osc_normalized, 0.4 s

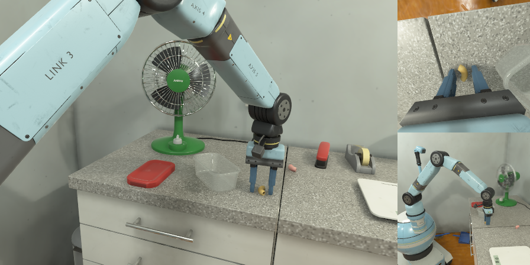R 853 252 885, 0 0 -100, -76 65 0, 38. Camera 363 -319 1243, 44 86 -27, 89 -45 4

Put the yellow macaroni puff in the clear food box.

[0.000, 0.000, 0.000, 0.000, 0.000, 0.000, 0.67]
